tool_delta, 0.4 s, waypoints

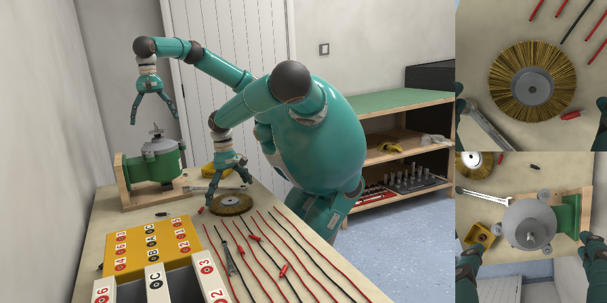R -280 196 1136, -3 100 -2, -97 -4 -24, 126, tips 0 -75 146, 12 74 147, -12 74 147. L -45 436 970, 0 100 0, -68 0 -73, 126, tips 0 93 134, 12 -92 135, -12 -92 135. Base. Camera 1282, -3 29 96, 99 12 0

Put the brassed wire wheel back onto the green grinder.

R450471498502499512481t500513500i500488500m500488500 L500502527t500500500i500499499m500500500
